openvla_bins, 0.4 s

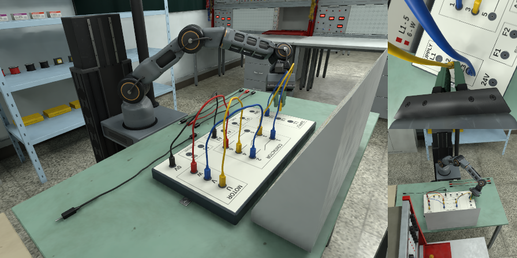R 313 -95 888, -7 99 -16, -98 -4 18, 12. Base. Camera 431, -5 -89 -46

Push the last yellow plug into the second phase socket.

128 139 134 128 128 128 0 128 128 128
